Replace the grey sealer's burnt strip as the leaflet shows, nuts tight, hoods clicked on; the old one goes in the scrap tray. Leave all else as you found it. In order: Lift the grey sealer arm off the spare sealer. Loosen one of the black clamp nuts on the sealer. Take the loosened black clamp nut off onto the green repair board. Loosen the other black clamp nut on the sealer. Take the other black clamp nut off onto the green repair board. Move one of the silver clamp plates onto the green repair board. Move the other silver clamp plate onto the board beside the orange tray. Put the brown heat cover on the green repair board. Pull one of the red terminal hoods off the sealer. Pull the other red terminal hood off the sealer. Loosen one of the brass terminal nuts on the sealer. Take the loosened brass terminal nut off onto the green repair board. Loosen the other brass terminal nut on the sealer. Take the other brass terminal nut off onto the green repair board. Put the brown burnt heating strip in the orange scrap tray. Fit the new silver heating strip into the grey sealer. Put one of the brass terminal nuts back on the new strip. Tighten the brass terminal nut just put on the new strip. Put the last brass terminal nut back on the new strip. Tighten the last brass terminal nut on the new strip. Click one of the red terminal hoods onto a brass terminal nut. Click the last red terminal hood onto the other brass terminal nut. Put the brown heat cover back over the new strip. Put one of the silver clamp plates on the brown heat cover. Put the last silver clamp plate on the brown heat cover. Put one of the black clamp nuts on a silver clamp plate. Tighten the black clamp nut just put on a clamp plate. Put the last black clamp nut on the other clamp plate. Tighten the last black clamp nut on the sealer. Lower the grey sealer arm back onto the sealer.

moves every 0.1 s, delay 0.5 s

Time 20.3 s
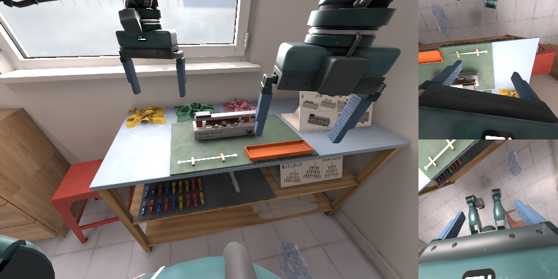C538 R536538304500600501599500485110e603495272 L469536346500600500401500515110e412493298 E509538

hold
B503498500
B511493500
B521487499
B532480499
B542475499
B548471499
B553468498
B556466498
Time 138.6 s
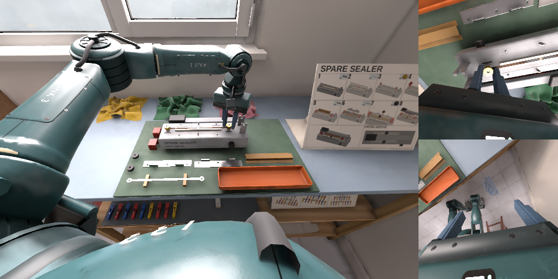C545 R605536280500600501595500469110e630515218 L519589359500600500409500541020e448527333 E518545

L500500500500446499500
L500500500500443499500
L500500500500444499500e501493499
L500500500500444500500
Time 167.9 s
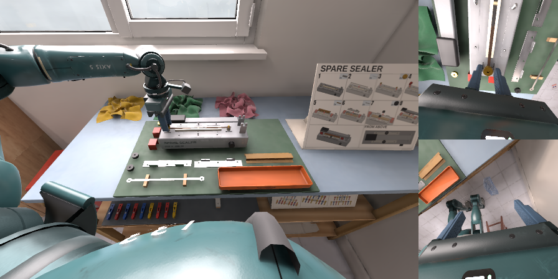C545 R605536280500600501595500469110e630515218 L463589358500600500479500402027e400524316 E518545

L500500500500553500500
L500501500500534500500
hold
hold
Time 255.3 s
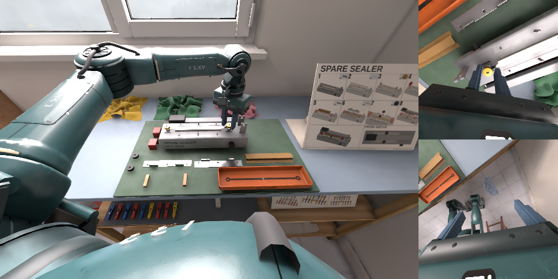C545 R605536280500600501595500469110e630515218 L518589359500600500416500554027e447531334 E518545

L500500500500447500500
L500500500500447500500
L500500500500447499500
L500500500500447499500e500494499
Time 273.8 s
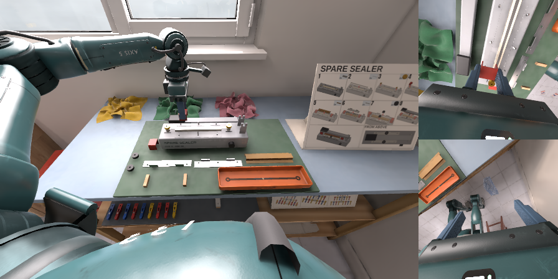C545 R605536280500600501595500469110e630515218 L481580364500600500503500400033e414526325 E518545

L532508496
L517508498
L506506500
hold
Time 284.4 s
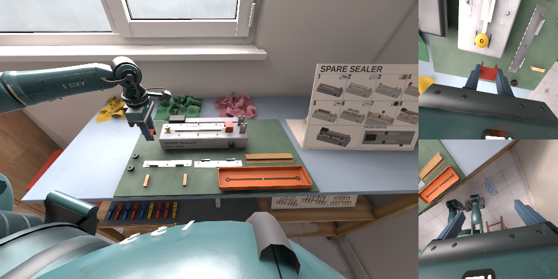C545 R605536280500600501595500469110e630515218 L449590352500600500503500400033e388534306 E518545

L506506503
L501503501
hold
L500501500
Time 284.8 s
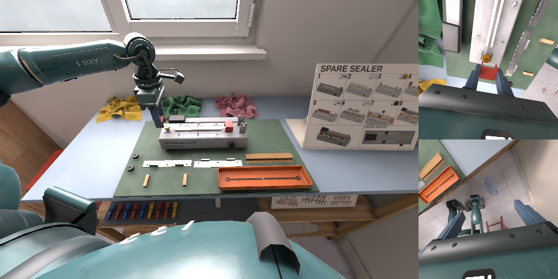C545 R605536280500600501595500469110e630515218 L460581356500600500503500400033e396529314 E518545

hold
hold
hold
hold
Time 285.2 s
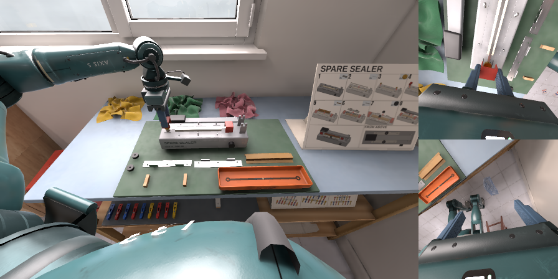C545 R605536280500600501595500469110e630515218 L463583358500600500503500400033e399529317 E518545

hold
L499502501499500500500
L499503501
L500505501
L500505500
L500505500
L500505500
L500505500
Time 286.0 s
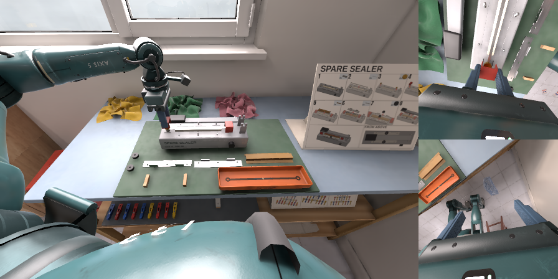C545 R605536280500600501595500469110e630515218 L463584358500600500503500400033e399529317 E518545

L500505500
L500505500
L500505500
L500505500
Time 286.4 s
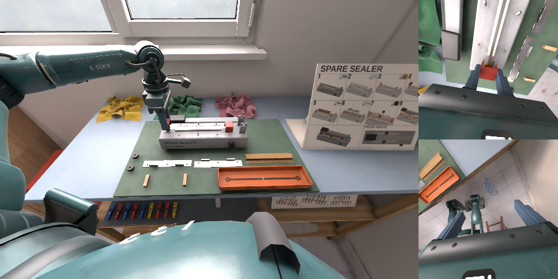C545 R605536280500600501595500469110e630515218 L463586358500600499503499400033e399529317 E518545

L500505500
L500504500
L500500500
hold
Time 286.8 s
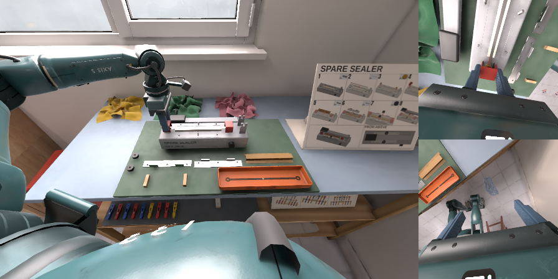C545 R605536280500600501595500469110e630515218 L463588358500600499503499400033e399530317 E518545

hold
hold
hold
hold
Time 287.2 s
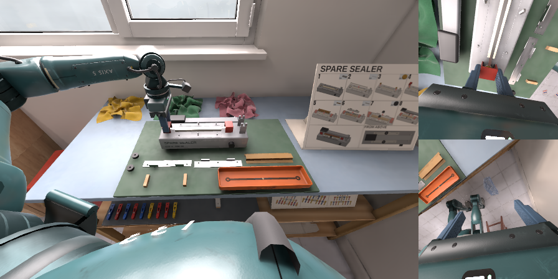C545 R605536280500600501595500469110e630515218 L463589358500600500503500400033e399531317 E518545

L500502500
L500504500
L500506500
L500508500
L500510500
L499511500
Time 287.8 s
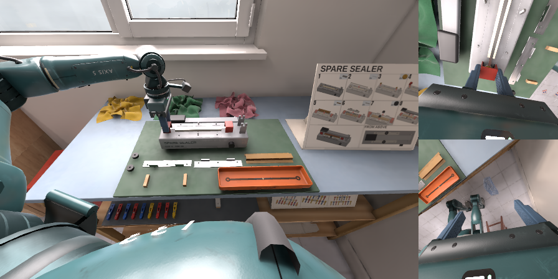C545 R605536280500600501595500469110e630515218 L463589358500600499503499400033e399531317 E518545

hold
hold
hold
L500508500
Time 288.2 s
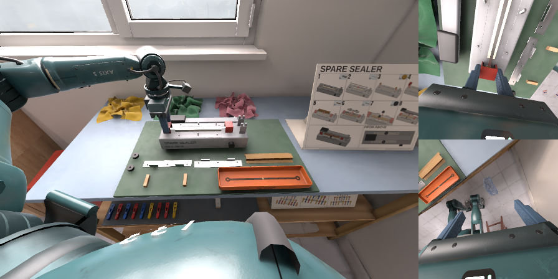C545 R605536280500600501595500469110e630515218 L463590358500600500503500400033e399531317 E518545

L500505500
L500502500
L500499500
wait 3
L500499500500500500513
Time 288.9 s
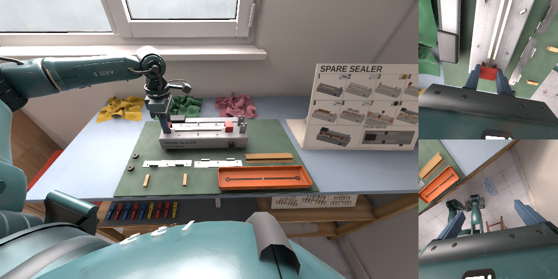C545 R605536280500600501595500469110e630515218 L463590358500600500503500400033e400531317 E518545

hold
hold
hold
L500498500
L500494500
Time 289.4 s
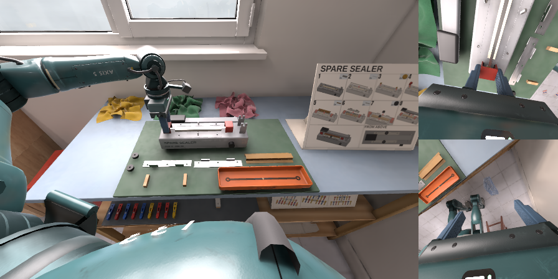C545 R605536280500600501595500469110e630515218 L463590358500600500503500400033e400531317 E518545

L504489499
L510484498
L522482495500500500485
L536483492
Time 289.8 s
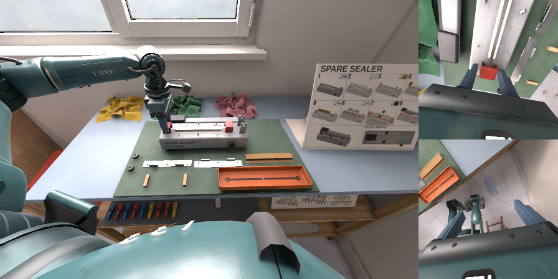C545 R605536280500600501595500469110e630515218 L463589358500600500503500400046e399531317 E518545

L547487490
L553491489e540488520
L556496488e544489519
L557498488e546492517
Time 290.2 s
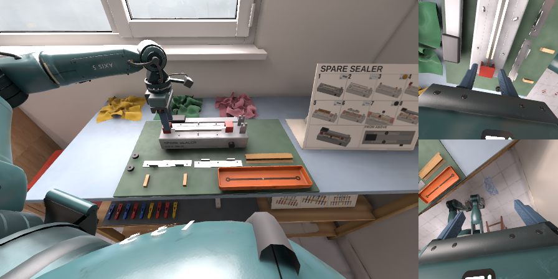C545 R605536280500600501595500469110e630515218 L466584357500600500503500400046e401529318 E518545

L557500488e547495514
L558500487
L558500488
L557500488
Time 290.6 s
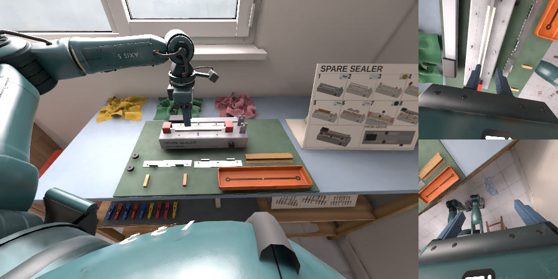C545 R605536280500600501595500469110e630515218 L486579353500600500503500400031e413525325 E518545

L557501488
L556501488
L556506488
L551514489
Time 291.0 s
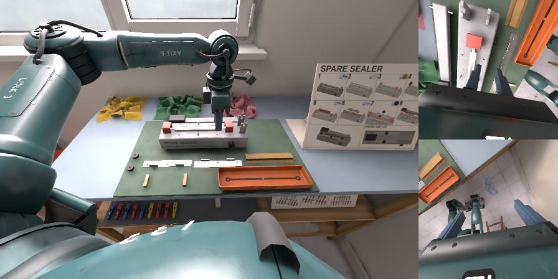C545 R605536280500600501595500469110e630515218 L511579347500600499503499400031e434523331 E518545

L546524491
L540534493
L532537494501501500500
L523535496
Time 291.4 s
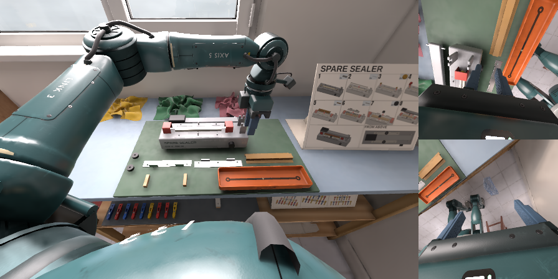C545 R605536280500600501595500469110e630515218 L535579342500600499503499400031e458523332 E518545

L514526498
L505515500
L501506501
L500502501
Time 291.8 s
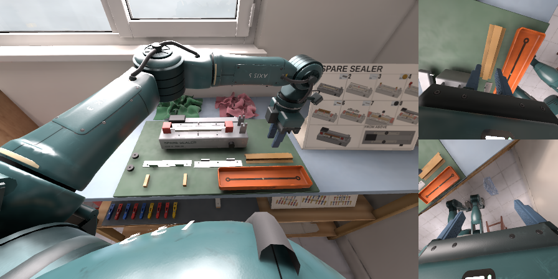C545 R605536280500600501595500469110e630515218 L554590338500600499503499400031e478529327 E518545

hold
hold
hold
hold
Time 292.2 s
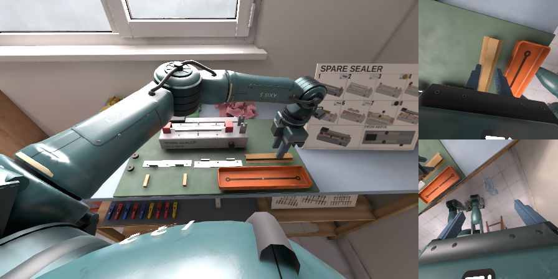C545 R605536280500600501595500469110e630515218 L559600337500600499502499400031e485535324 E518545

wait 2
L500504500
L500509500
L499514500500499500500
L499516500
L500513500
L500507500
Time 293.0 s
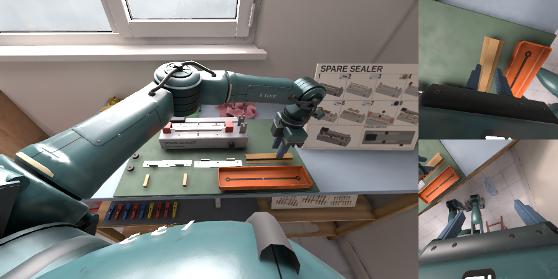C545 R605536280500600501595500469110e630515218 L559600337500600500502500400031e485536324 E518545

hold
L500501500
hold
L500500500500500500469
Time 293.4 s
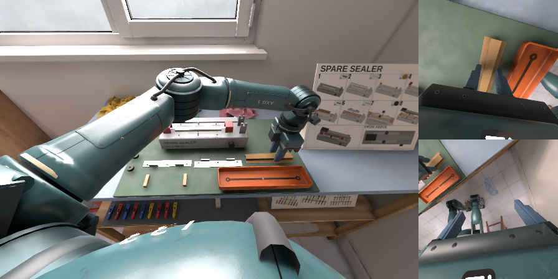C545 R605536280500600501595500469110e630515218 L559606337500600500503500400031e485538324 E518545

hold
hold
L500500500
hold
hold
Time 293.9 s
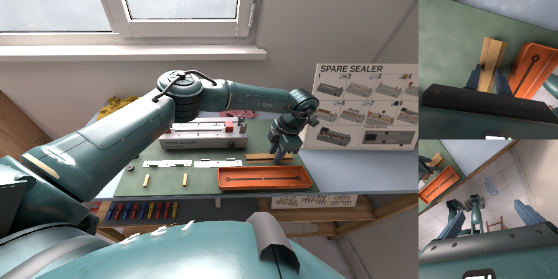C545 R605536280500600501595500469110e630515218 L559607337500600500503500400031e485539324 E518545

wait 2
L500496500
L500490500
L499480500
L497471501
L491462503
L483457505
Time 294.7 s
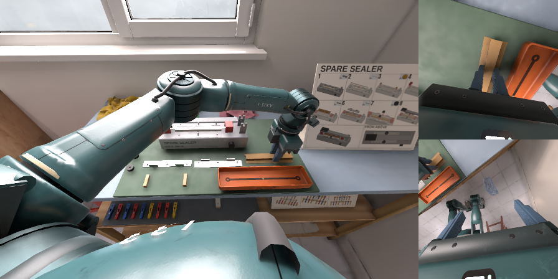C545 R605536280500600501595500469110e630515218 L559607337500600500503500400019e485539324 E518545

L472456509
L464460512e466475510
L457469515e458479510
L451480517
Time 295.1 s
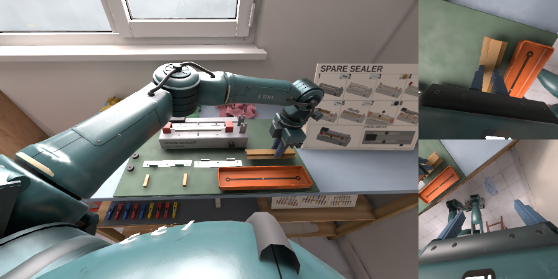C545 R605536280500600501595500469110e630515218 L558599337500600500503500400019e484535325 E518545

L446490518
L444497519
L443502519
L444505519
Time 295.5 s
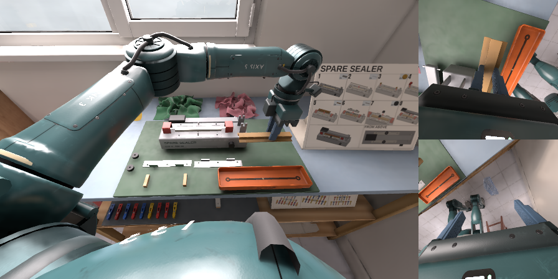C545 R605536280500600501595500469110e630515218 L548581341500600500503500400019e473525328 E518545

L447511518
L450517517
L461521513
L473521509
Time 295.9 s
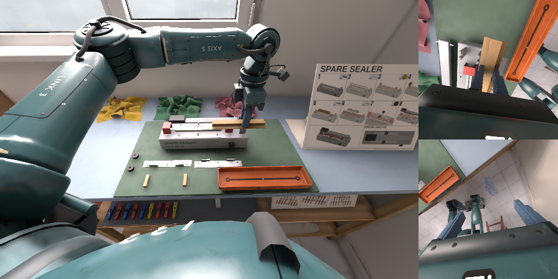C545 R605536280500600501595500469110e630515218 L526576348501600500503500400019e452522332 E518545

L486515505
L495509502
hold
hold
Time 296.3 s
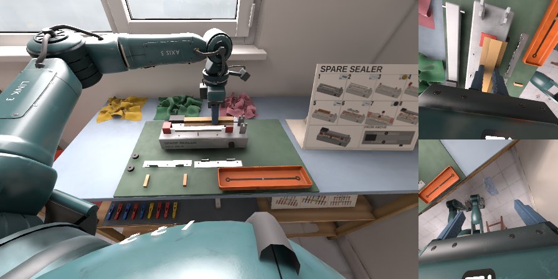C545 R605536280500600501595500469110e630515218 L503580356500600500503500400019e431525331 E518545

hold
hold
hold
hold
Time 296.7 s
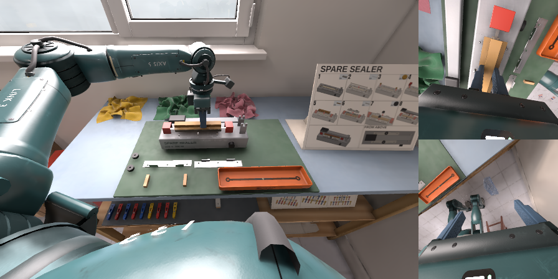C545 R605536280500600501595500469110e630515218 L496587359500600500503500400019e426528330 E518545

hold
L500501500
L501502500
L501503499
L500504499
L500505500
L500505500
L500505500
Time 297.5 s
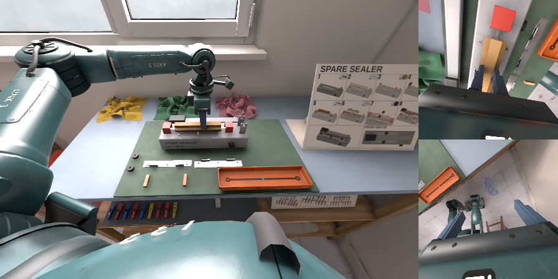C545 R605536280500600501595500469110e630515218 L496587359500600500503500400019e426529330 E518545

L499505500
L499505500e501498500
L500505500
L501504500
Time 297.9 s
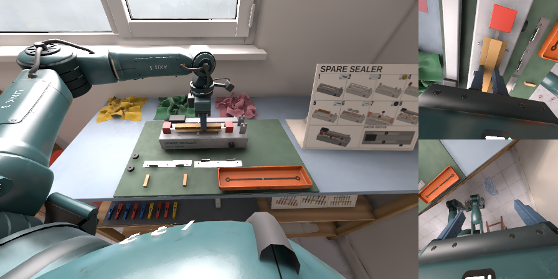C545 R605536280500600501595500469110e630515218 L496589359500600500503500400019e426529330 E518545

L500504500
L500503500
hold
L500500500
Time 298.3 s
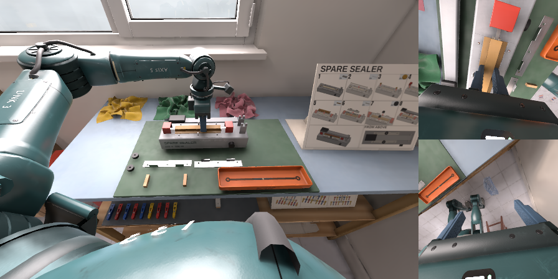C545 R605536280500600501595500469110e630515218 L496591359500600500503500400019e426529330 E518545

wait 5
L500500500500500500512
hold
hold
hold
L500498500
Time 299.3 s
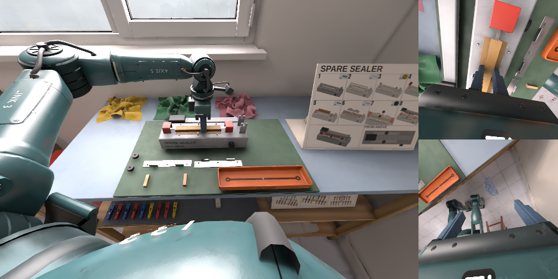C545 R605536280500600501595500469110e630515218 L496592359500600500503500400019e426529330 E518545

L500493499
L504486495500500500483
L512480488
L522481479
